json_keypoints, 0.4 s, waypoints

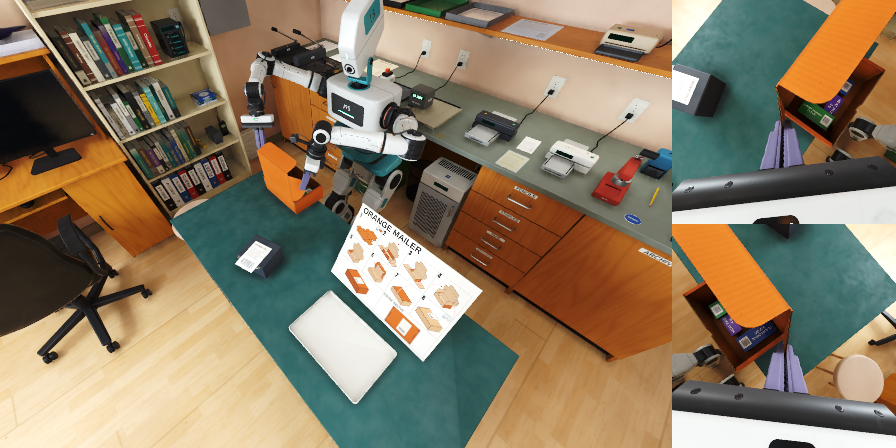R 536 -142 164, 25 25 -93, 70 -71 -1, 2. L 542 150 164, 24 -26 -94, -73 -68 1, 2. Base. Camera 1013 851 920, -43 -47 -77, -72 69 -2
{"right": {"points": [506.0, -172.7, 276.3, 528.1, -134.3, 164.2, 543.8, -150.3, 164.1]}, "left": {"points": [513.5, 181.5, 276.4, 533.9, 142.3, 164.3, 550.3, 157.6, 164.1]}, "base": [0.0, 0.0, 0.000]}

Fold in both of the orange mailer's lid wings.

{"right": {"points": [481.1, -117.5, 276.6, 520.1, -101.0, 163.8, 523.0, -121.8, 163.7]}, "left": {"points": [485.1, 126.9, 276.1, 523.9, 109.5, 163.5, 527.5, 129.4, 163.4]}, "base": [0.1, -0.1, 0.000]}
